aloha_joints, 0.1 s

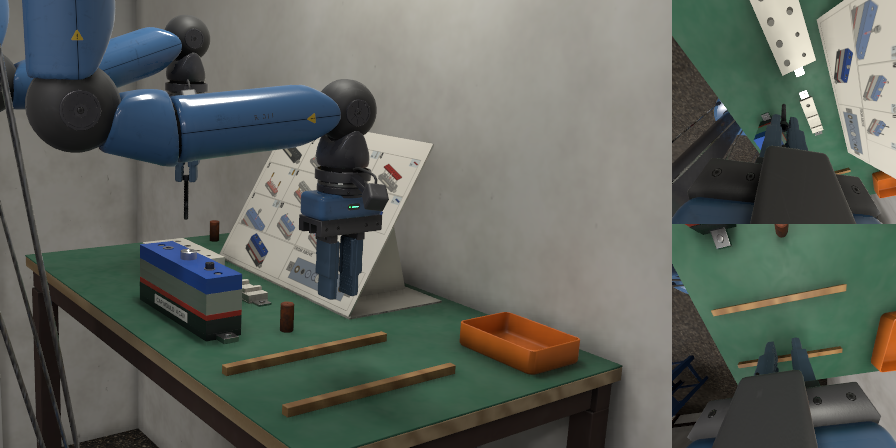R joints 12 -7 103 0 -96 -102, 387 -281 111, 0 0 -100, 100 0 0, 23. L joints -7 -4 114 0 -110 63, 401 175 186, 1 0 -100, 82 -57 0, 12. Torso joints 796. Base. Camera -248 -1121 415, 59 78 -21, 81 -59 4
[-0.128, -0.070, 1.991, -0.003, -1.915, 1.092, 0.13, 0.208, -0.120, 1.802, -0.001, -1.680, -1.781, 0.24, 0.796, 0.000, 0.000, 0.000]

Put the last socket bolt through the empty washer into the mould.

[-0.211, -0.105, 2.039, 0.000, -1.930, 1.456, 0.00, 0.209, -0.120, 1.802, -0.001, -1.679, -1.782, 0.24, 0.796, 0.000, 0.000, 0.000]
